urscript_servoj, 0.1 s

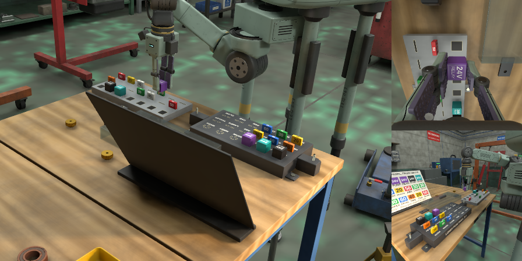R joints 64 115 -61 122 126 -99 -44, 556 40 975, 0 -1 -100, 93 36 0, 27. Torso joints 560. Base. Camera 1104 1175 1487, -45 -76 -47, -87 49 5
servoj([1.1120, 2.0046, -1.0638, 2.1283, 2.2026, -1.7326, -0.7624])
rq_move(198)
set_torso([0.560])
set_base([0.000, 0.000, 0.0000])

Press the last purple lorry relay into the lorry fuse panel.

servoj([0.9731, 1.9969, -1.0461, 2.1522, 2.2176, -1.7290, -0.5955])
rq_move(255)
set_torso([0.561])
set_base([0.000, 0.000, -0.0001])
